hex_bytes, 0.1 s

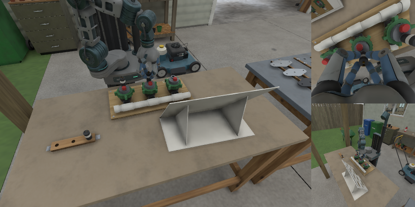R -40 491 693, 0 100 0, -59 0 80, 27, tips 0 -23 157, 23 0 157, 0 23 157, -23 0 158. Base. Camera 647, -1 72 70, 100 1 0

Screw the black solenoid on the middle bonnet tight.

8008008007FF800851D968007F67EF7F48007EA8007F97EA8008007E8800800800
